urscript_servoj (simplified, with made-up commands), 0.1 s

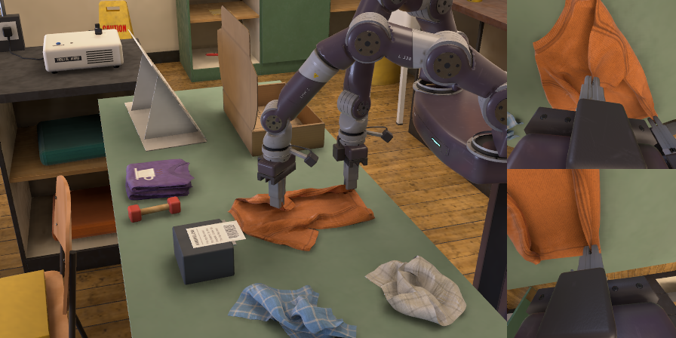R joints -30 30 32 110 1 9 20, 321 -39 35, -3 -1 -100, 15 -99 1, 3. L joints -17 57 8 77 0 38 -24, 523 48 45, -2 0 -100, -65 -76 1, 3. Torso joints 738. Base. Camera 678 1335 815, -7 -88 -47, -100 8 -1
right: servoj([-0.5206, 0.5173, 0.5661, 1.9245, 0.0211, 0.1609, 0.3499])
right: rq_move(247)
left: servoj([-0.2938, 0.9969, 0.1428, 1.3431, 0.0082, 0.6716, -0.4175])
left: rq_move(247)
set_torso([0.738])
set_base([0.000, 0.000, 0.0000])

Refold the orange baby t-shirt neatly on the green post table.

right: servoj([-0.5325, 0.5355, 0.5707, 1.9116, 0.0306, 0.1506, 0.3517])
left: servoj([-0.2790, 1.0209, 0.1434, 1.3228, -0.0074, 0.6686, -0.5071])
left: rq_move(249)
set_base([0.000, 0.000, -0.0004])
